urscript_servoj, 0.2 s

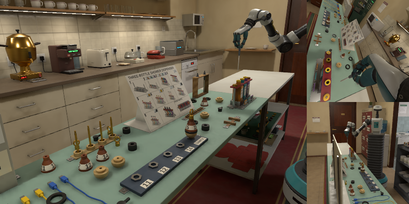R joints 29 37 106 32 -93 14, 525 -412 357, 5 -1 -100, 99 -11 5, 5, tips 15 35 124, 24 55 126, 5 55 125, -10 43 56, -22 42 51. Torso joints 459. Base. Camera 1616 796 459, -35 -89 -29, -93 37 -3
servoj([0.5094, 0.6501, 1.8492, 0.5652, -1.6256, 0.2473])
rq_move(242)
set_thumb([0.015, 0.035, 0.124])
set_index([0.024, 0.055, 0.126])
set_middle([0.005, 0.055, 0.125])
set_ring([-0.010, 0.043, 0.056])
set_little([-0.022, 0.042, 0.051])
set_torso([0.459])
set_base([0.000, 0.000, 0.0000])

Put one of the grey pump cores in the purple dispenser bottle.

servoj([0.4805, 0.6093, 1.9562, 0.5694, -1.6842, 0.2455])
rq_move(255)
set_thumb([0.016, 0.048, 0.120])
set_index([0.022, 0.047, 0.123])
set_middle([0.006, 0.050, 0.123])
set_little([-0.021, 0.041, 0.052])
set_base([0.000, 0.000, -0.0002])
